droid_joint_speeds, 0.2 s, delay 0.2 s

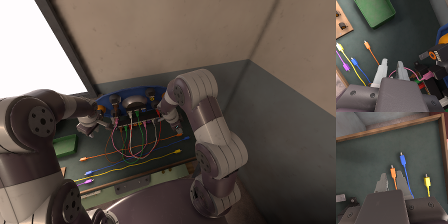R joints -9 19 24 106 -32 40 126, 408 -208 64, -1 -34 -94, -100 1 1, 25. L joints -3 15 11 110 -30 35 78, 465 229 143, 22 27 -94, 78 -63 0, 25. Torso joints 641. Base. Camera 17 -23 695, 64 -19 -75, -29 -96 0

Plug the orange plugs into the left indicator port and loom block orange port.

[0.00, 0.00, 0.00, 0.00, 0.00, 0.00, 0.00, 0.74, 0.31, 0.18, 0.23, -0.09, -0.16, 0.00, 0.90, 0.74, 0.000, 0.000, 0.000, 0.00]
